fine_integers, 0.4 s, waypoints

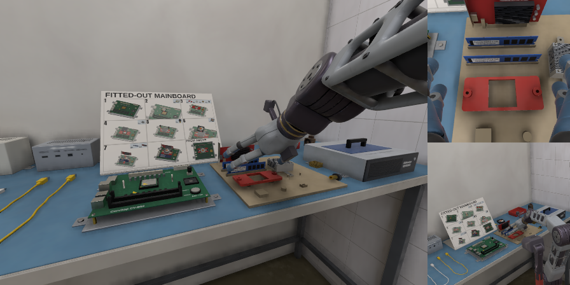R 681 -88 75, 76 -1 -65, 0 -100 0, 126, tips 18 -78 144, 18 78 144, -18 78 145, -18 -78 144. Base. Head -19 12. Camera 305 160 214, 92 -32 -21, -32 -95 0
68120,-8820,7474,28477,-54,13171,12610,1835,-7791,14420,1842,7782,14442,-1842,7757,14466,-1842,-7765,14429,0,0,0,-3293,2167

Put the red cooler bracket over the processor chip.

68084,-9065,6416,28449,-9,13129,12610,1834,-7770,14393,1842,7805,14458,-1842,7753,14434,-1842,-7770,14446,-3,12,0,-3294,2178
